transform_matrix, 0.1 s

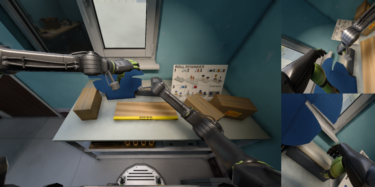R 657 -101 138, 38 -11 -92, 92 2 38, 59, tips 15 10 125, 21 85 125, 4 84 125, -12 83 122, -27 85 109. L 534 66 323, 47 -5 -88, -53 78 -32, 96, tips 15 23 117, 21 -117 118, 4 -117 119, -13 -118 115, -28 -115 95. Base. Head 0 46. Camera 105 1 631, 69 0 -72, 0 -100 0
right matrix: 0.025 0.925 0.380 0.657 0.993 0.020 -0.113 -0.101 -0.112 0.380 -0.918 0.138; gripper: 0.059; thumb: 0.015 0.010 0.125; index: 0.021 0.085 0.125; middle: 0.004 0.084 0.125; ring: -0.012 0.083 0.122; little: -0.027 0.085 0.109
left matrix: -0.708 -0.530 0.467 0.534 -0.619 0.784 -0.049 0.066 -0.341 -0.324 -0.883 0.323; gripper: 0.096; thumb: 0.015 0.023 0.117; index: 0.021 -0.117 0.118; middle: 0.004 -0.117 0.119; ring: -0.013 -0.118 0.115; little: -0.028 -0.115 0.095
base: 0.000 0.000 0.000
head: -0.001 0.799

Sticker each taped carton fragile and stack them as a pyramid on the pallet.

right matrix: 0.062 0.910 0.410 0.683 0.998 -0.045 -0.051 -0.077 -0.028 0.412 -0.911 0.138; gripper: 0.054; thumb: 0.015 0.013 0.124; index: 0.021 0.081 0.125; middle: 0.004 0.083 0.125; ring: -0.012 0.082 0.122; little: -0.027 0.084 0.109
left matrix: -0.708 -0.529 0.467 0.534 -0.619 0.784 -0.049 0.066 -0.340 -0.324 -0.883 0.323
